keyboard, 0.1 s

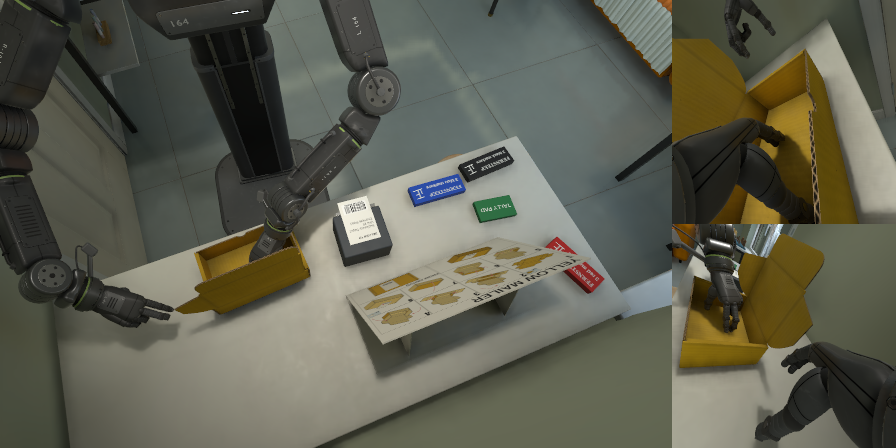R -392 866 173, 16 98 8, 92 -12 -38, 73, tips 12 -3 104, 20 83 106, 5 82 106, -8 34 55, -18 33 50. L -172 967 308, -1 100 -3, 59 3 81, 81, tips 14 8 103, 20 -88 105, 5 -89 106, -8 -34 56, -18 -33 50. Base. Camera 1740, 0 92 39, 100 0 0

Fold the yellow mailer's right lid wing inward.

R> d14 s1 q2 z7 L> s1 x1 middle 0 -1 -1
